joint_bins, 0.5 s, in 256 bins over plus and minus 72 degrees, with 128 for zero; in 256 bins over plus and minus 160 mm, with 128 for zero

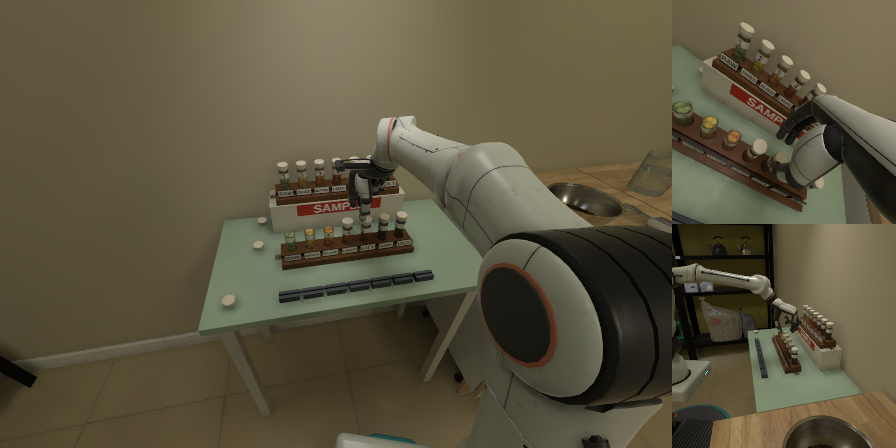R joints -13 8 93 -6 48 -20, 670 180 168, 1 2 -100, 95 31 2, 44, tips 21 33 176, 34 99 178, 9 99 177, -15 58 86, -31 57 78. Torso joints 355. Base. Head 7 38. Camera 27 168 614, 78 10 -62, 13 -99 0

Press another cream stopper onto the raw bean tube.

105 120 140 107 124 164 83 128 128 129 128 128 128 128 128 128 128 127 134 128 128 130 128 128 128 128 128 128
